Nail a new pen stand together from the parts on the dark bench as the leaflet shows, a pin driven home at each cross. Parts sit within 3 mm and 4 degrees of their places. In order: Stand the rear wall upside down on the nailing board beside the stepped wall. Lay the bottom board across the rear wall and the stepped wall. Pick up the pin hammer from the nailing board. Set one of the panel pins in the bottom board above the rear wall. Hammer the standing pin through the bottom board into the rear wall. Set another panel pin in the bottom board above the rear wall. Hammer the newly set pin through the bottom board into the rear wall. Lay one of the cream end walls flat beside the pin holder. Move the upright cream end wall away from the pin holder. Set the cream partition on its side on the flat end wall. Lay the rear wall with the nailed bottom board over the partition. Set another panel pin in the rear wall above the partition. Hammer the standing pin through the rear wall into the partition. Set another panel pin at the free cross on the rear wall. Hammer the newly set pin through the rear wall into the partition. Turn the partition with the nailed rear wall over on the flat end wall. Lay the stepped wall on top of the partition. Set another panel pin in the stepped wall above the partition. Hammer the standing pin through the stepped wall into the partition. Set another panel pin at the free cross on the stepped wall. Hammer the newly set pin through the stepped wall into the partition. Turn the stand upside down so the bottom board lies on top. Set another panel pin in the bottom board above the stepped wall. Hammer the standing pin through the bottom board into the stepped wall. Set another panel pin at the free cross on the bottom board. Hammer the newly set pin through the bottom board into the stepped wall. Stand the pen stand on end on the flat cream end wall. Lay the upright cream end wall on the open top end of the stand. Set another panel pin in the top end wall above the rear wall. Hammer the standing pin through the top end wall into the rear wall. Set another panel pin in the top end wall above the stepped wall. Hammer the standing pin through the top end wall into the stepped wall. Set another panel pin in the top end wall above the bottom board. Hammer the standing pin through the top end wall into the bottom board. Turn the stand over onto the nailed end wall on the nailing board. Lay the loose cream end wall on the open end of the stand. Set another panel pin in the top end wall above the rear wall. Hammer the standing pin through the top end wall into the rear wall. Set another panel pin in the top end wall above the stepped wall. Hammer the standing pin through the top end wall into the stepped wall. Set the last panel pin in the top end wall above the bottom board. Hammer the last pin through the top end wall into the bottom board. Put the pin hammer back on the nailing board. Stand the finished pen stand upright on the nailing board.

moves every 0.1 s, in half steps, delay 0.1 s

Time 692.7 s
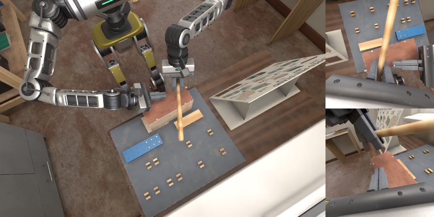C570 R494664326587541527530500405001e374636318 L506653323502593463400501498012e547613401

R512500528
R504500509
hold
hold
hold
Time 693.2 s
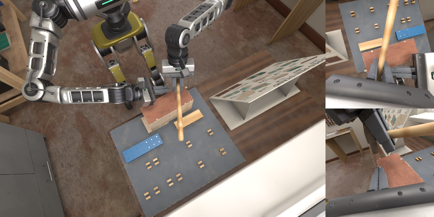C570 R496664331586541529532500405001e377635317 L506653323502593463400501498012e547613401

R520506506500500498500 L502496500500500498500
R537510511 L504494501499500496500
R542514514501500496500
R533514512
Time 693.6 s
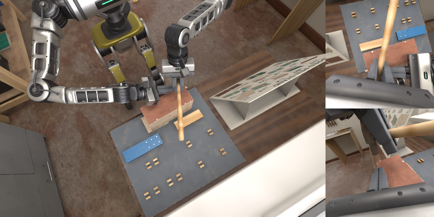C570 R501665332587540529532500405001e381636317 L506652323504593462400503498012e547613401

R518514509
R506510501
hold
hold
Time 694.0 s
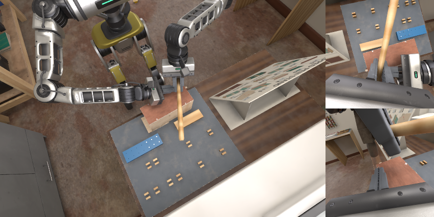C570 R505667333588539529532499405001e385639318 L506652324504593462400503498012e547612401

hold
L502566498
L504610497
L500532500
L495448503
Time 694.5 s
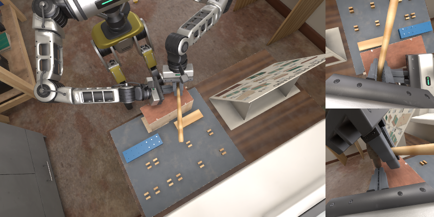C570 R505668333588539529531500405001e385639318 L506662323503593463400502498012e547617402

R500506498 L499496496
L504572499
L504526501
L496442503
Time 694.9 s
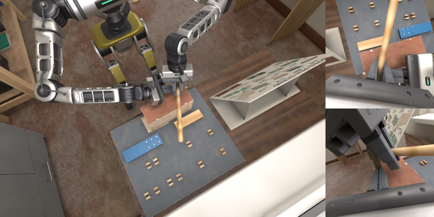C570 R505668333588538529531499405001e385639318 L506662323503592462400503498012e547618401

L497444496
L498492500
L502536500
L504538497
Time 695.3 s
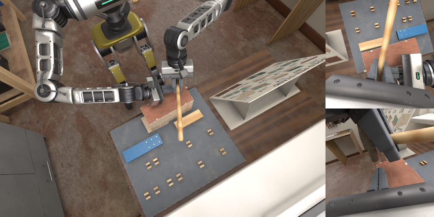C570 R505667334588538529532499405001e385639318 L506656323504593462400503498012e547615401

L500528500
L500520500
L500510500
hold
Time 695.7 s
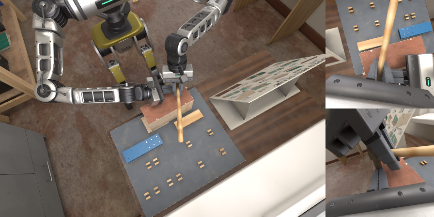C570 R505668334588538529532499405001e385639318 L506662323504593462400503498012e547618401

hold
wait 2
L500486500
L500464502
L500448500
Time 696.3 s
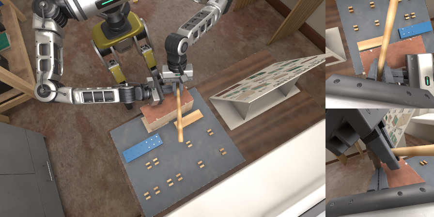C570 R505667333588538529532499405001e385639318 L506660323504593462400503498012e547618401

L500452502e499470496
L500470500
hold
hold
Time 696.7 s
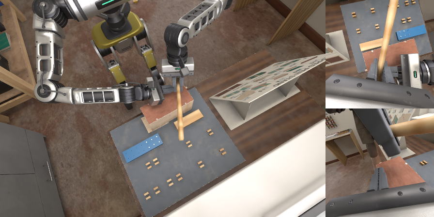C570 R505667333588538529532499405001e385639318 L506652324504593462400503498012e547613401

L504570497
L505616497
L500530500
L495440503
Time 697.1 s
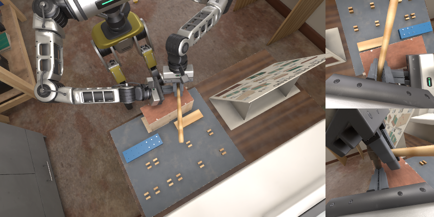C570 R505668334588539529532499405001e385639318 L506662323503593463400502498012e547618402

L501494496
L506580501
L502528502
L496440503502500500500e499462494
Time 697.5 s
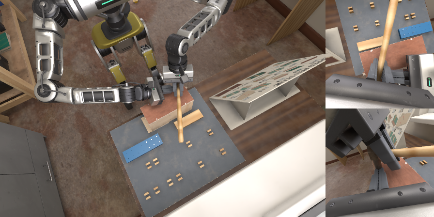C570 R505668334588539529532499405001e385639318 L506662323503593463400502498012e547618402

L501494494
L506578499
L502528502
L496432503
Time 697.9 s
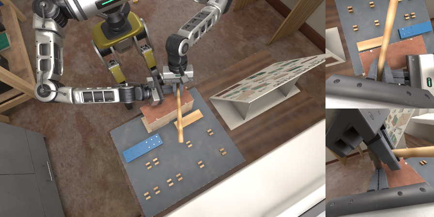C570 R505668334588539529532499405001e385639318 L506662323502593463400502498012e547618401

L495436497
L498492500
L502542500
R498506498 L504544499
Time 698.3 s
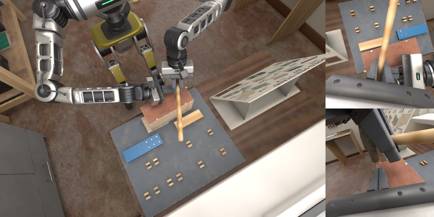C570 R505667334588538529532499405001e385639318 L506657323503593463400503498012e547615401

L502534500
L500522500
L500512500
hold
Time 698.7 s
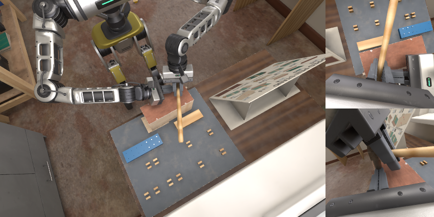C570 R505668334588538529532499405001e385639318 L506662323503593463400503498012e547618401

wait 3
L500488500
L498466500498500500500
L498448500
L498450502
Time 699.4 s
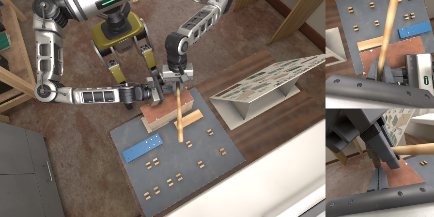C570 R505667333588538529532499405001e385639318 L506659323503593462400502498012e547617401

L500470500
hold
L500498500
hold
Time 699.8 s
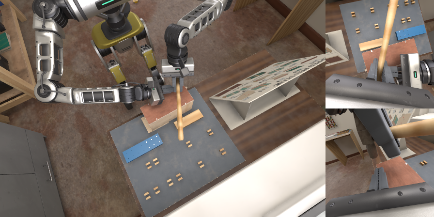C570 R505668334588538529532499405001e385639318 L506653324503593462400502498012e547614401

hold
hold
R500500500500500500500
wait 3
R500500500500500500512
hold
hold
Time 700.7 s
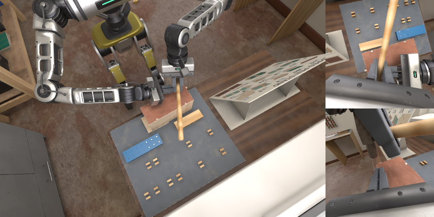C570 R505667334588538529532500405013e385639318 L506653324503593462400502498012e547614401

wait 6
R500498500500500502500
R495496497498500502500
R482496493497500505500
R473500487499500506500
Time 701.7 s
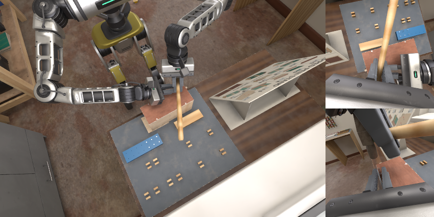C570 R505667333587539529532499405013e385638317 L506653324503593462400502498012e547614401

R473500479
R478500470
R479500466
R481502467500500500487
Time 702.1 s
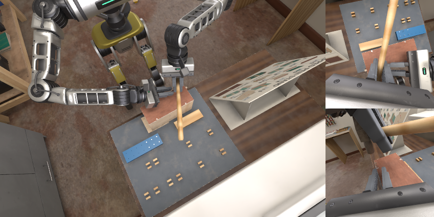C570 R499667329586541529532500405013e380638318 L506653324503593462400502498012e547614401

R488508480
R496514491
R500516498
R498522500
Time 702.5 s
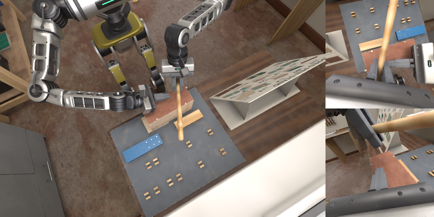C570 R497668324587541529532500405000e378639318 L506653324503593462400502498012e547614401

hold
hold
L504570497498500500500
L506614499
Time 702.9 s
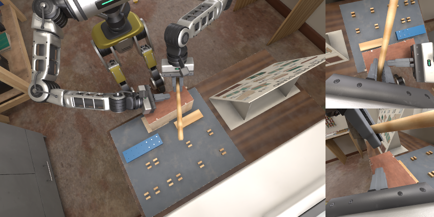C570 R497668324587539529531499405000e378641319 L506653324503593462400502498012e547614401

L500528502
L495440505
L499494494
L506580499
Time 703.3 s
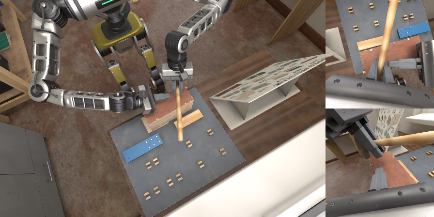C570 R497668324588539529531499405000e378641319 L506657324503592461400502498012e548617402

L504520499
L496430503
L501494494e503494504
R496522503 L506594499e502538510
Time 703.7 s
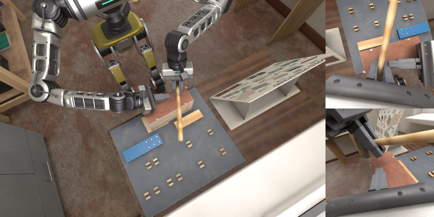C570 R497668324587539529531499405000e378641319 L506657324503592461400502498012e548617402

L504528499e503508505
L495424503
L500490492
L508602498
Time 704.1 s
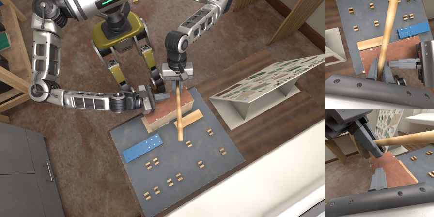C570 R497668324588539529531499405000e378641319 L506656324503592461400502498012e548616402

R500522500499500506500 L506536501
L495406505
L491392496
L494446501
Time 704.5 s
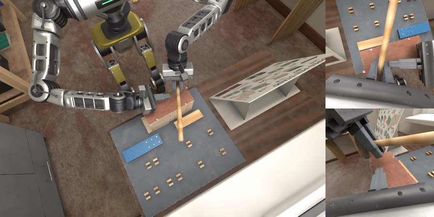C570 R497668324588539528531499405000e378641319 L506656324503592461400502498012e548616402

L500494500
hold
hold
L501494496
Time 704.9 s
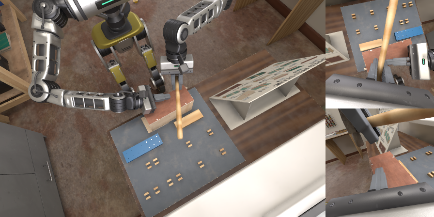C570 R497668324588539528531499405000e378641319 L505649324503592461400502498012e547613401

L500490492500500498500
L501490494
L502514498
L510606498e507542513
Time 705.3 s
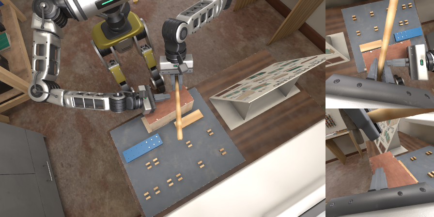C570 R497668324588539528531499405000e378640319 L505648323504592461400503498012e547612400

L512670500
L504544501
L493412504
L500486492
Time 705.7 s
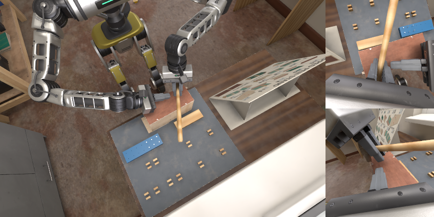C570 R497667324588539528531499405000e378641319 L506660323504592462400503498012e547619401

L506610501
L504540501500500502500
L494412501
L500488492e503492504
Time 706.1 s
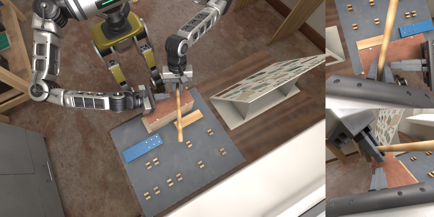C570 R497667324588539528531499405000e378641319 L506661323503592461400503498012e547620402

L506612501e502544512
L504540501
L493396504
L493382493
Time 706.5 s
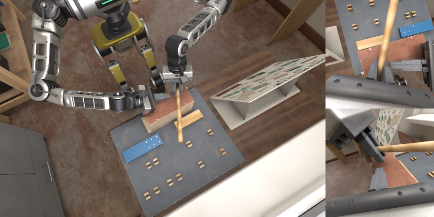C570 R497667324588539528531499405000e378641319 L506661323503592461400503498013e547619402

L494444501
L500494500
hold
hold
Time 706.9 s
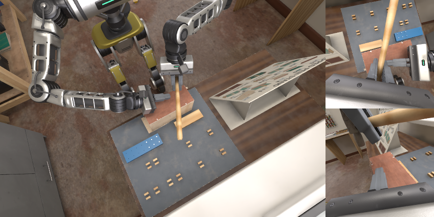C570 R497667324588539528531499405000e378641319 L505649323503592461400503498012e547612400

R496524503
L502500498
L501500496
hold
hold
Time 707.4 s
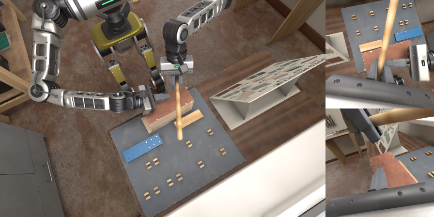C570 R497667324588539528531499405000e378641319 L505649323503592461400503498012e547612400

hold
L508608498
L512680498500498498500
L504556501
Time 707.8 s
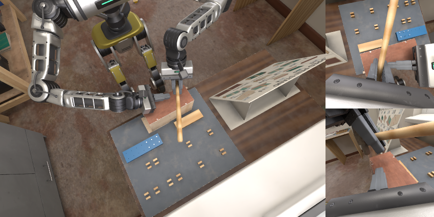C570 R497667324588539528531499405000e378641319 L506663323504592461400503498012e547616401

L493412504
L500488492e502488502
L506614501
L504540501
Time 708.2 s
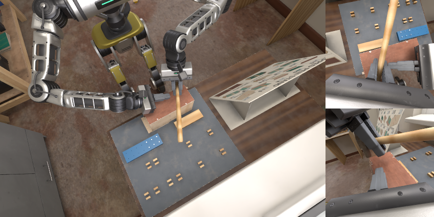C570 R497667324588539528531499405000e378641319 L506663323505592461400504497012e547617401

L495412503
L501488494
L506614501
L504542501
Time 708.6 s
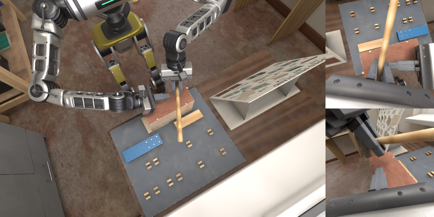C570 R497667324588539528531499405000e378640319 L506663323505592461400504497012e547617401

L495396503
L494380493e500440492
L494442501
hold
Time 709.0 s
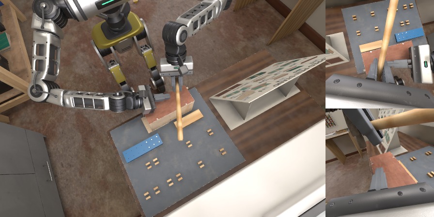C570 R497667324588539528531499405000e378640319 L505649323505592460400504497012e547613400

hold
hold
hold
L504526497
L505552495
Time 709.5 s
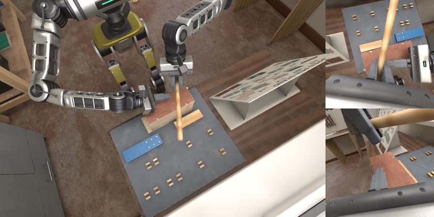C570 R497667324588539528531499405000e378640319 L505649323504592460400504497012e547612400

L505570495
L505566495498500500500
L504552497
L502530498
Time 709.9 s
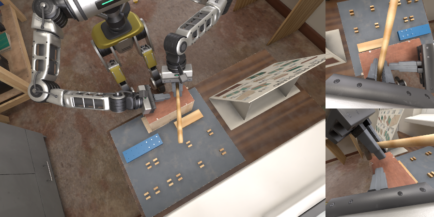C570 R497667324588539528531499405000e378640319 L506662322505592460400504497012e547619401

L500514498
hold
hold
hold
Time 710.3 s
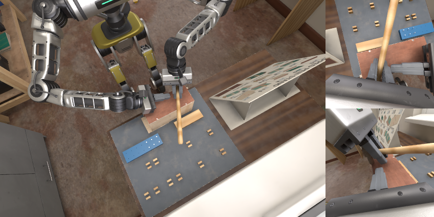C570 R497667324588539528531499405000e378640319 L506665322505592460400504497012e547620401

hold
R496510501
R493496497
R473488485
R450482473
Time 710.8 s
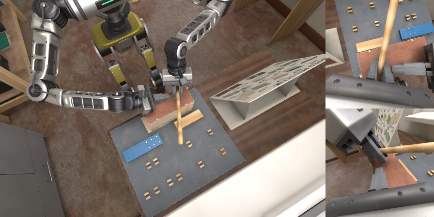C570 R496667323586541529532500405000e377639318 L506665322504592460400503497012e547620401

R425488464
R412498461
R412502461
R424502466
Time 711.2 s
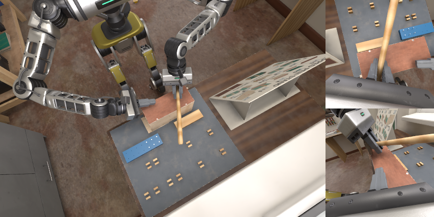C570 R479665316586542528531500405000e365638321 L506665322504592460400504497012e547620401

R449508478
R473514487
R491518494
R498518498
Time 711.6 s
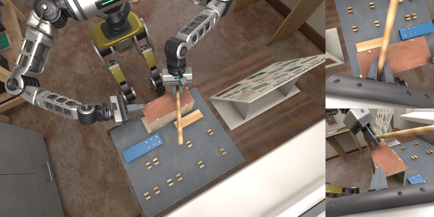C570 R469666311586541528531499405000e356638324 L506665322504592460400504497012e547620401

R500514500
hold
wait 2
R500516500 L502512500
R500520500 L502514500
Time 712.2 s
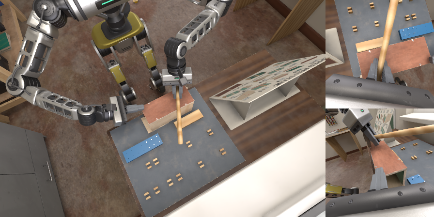C570 R469667311587540528531499405000e356639325 L506665322504592460400503497012e547620401

R500522500 L502518500
R500526500 L504520497
R500528500 L504524497
R498532500 L504526499
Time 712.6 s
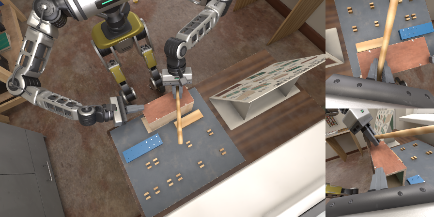C570 R469667311587539528531499405000e356639325 L506665322504592460400503497012e547620401

hold
hold
hold
hold
hold
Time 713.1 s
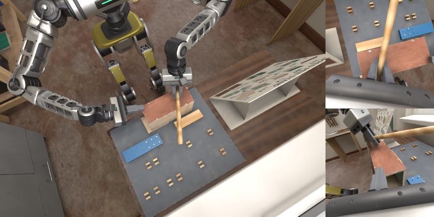C570 R469667311588538528531498405000e356640325 L506665322504592460400503497012e547620401

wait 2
R498534502 L504528497
R498538500 L504532497
R498542500 L504536497
R500546500 L505538497
R500548500 L505542497
